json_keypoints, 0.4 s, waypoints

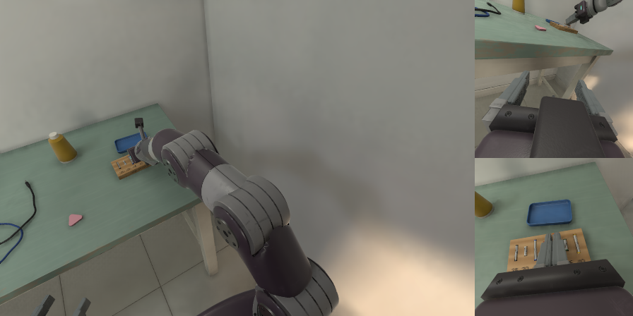R 734 -102 845, 79 4 -61, 5 -100 0, 5. L 393 227 757, 77 -63 -13, -61 -78 12, 94. Camera 10 -42 1480, 58 -37 -73, -54 -84 0
{"right": {"points": [639.4, -106.8, 918.2, 733.5, -89.5, 844.6, 734.8, -114.3, 844.7]}, "left": {"points": [300.9, 302.6, 773.1, 358.0, 183.0, 763.8, 428.1, 271.9, 750.0]}}

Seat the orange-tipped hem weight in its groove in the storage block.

{"right": {"points": [639.1, -106.5, 914.1, 733.3, -91.4, 840.6, 734.4, -111.4, 840.6]}, "left": {"points": [300.9, 302.5, 773.0, 358.1, 182.9, 763.7, 428.1, 271.8, 750.1]}}
